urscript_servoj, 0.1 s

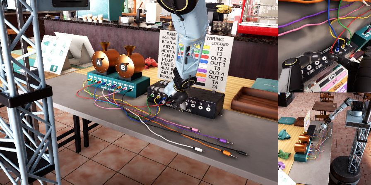R joints 80 98 42 98 -45 10 -111, 600 -235 79, 49 45 -75, 4 84 53, 17, tips 0 -21 158, 30 125 157, 0 19 160, -30 123 159. Torso joints 825. Base. Camera -430 -819 586, 73 57 -36, 62 -78 3
servoj([1.4047, 1.7142, 0.7377, 1.7057, -0.7809, 0.1723, -1.9452])
rq_move(226)
set_thumb([0.000, -0.021, 0.158])
set_index([0.030, 0.125, 0.157])
set_middle([0.000, 0.019, 0.160])
set_ring([-0.030, 0.123, 0.159])
set_torso([0.825])
set_base([0.000, 0.000, 0.0000])

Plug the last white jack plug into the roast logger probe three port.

servoj([1.3435, 1.5811, 0.5692, 1.8206, -0.7576, -0.1227, -1.7590])
rq_move(227)
set_index([0.030, 0.124, 0.156])
set_ring([-0.030, 0.125, 0.157])
